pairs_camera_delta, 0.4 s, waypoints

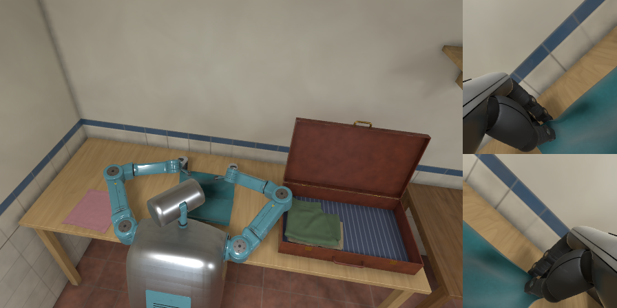R 2 129 1698, -2 56 83, 16 -82 55, 0, tips 15 36 125, 21 50 126, 1 50 126. L -272 90 1722, -2 56 83, -16 82 -56, 2, tips 15 -34 124, 22 -51 126, 1 -51 126. Base. Camera 1362, 5 -74 -67

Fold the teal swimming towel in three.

R: position x=+0 y=+0 z=+0 thumb thumb_x=+4 thumb_y=+37 thumb_z=-18 index index_x=-3 index_y=-24 index_z=-12 middle middle_x=+4 middle_y=-12 middle_z=-7 | L: grip=-2 thumb thumb_x=+5 thumb_y=-36 thumb_z=-17 index index_x=-4 index_y=+25 index_z=-13 middle middle_x=+4 middle_y=+13 middle_z=-7 | base forward=-9 left=+0 turn_left=+0.0
